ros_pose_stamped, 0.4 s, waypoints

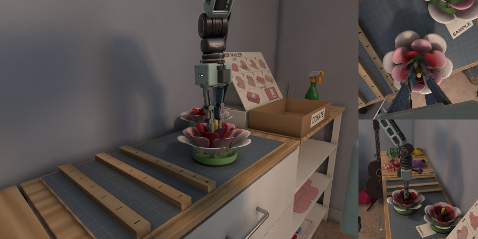R 482 -183 917, -1 -2 -100, -14 -99 2, 19. Base. Camera 75 369 1108, 69 -68 -25, -71 -70 -3
pose: {position: {x: 0.4817, y: -0.1831, z: 0.9171}, orientation: {x: 0.998, y: -0.068, z: -0.003, w: 0.008}}
gripper: {position: 0.0186}
base: {forward: 0.0000, left: 0.0000, turn_left: 0.000}

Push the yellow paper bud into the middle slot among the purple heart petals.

pose: {position: {x: 0.4818, y: -0.1833, z: 0.9187}, orientation: {x: 0.998, y: -0.068, z: -0.003, w: 0.008}}
gripper: {position: 0.0250}
base: {forward: -0.0001, left: 0.0000, turn_left: 0.000}
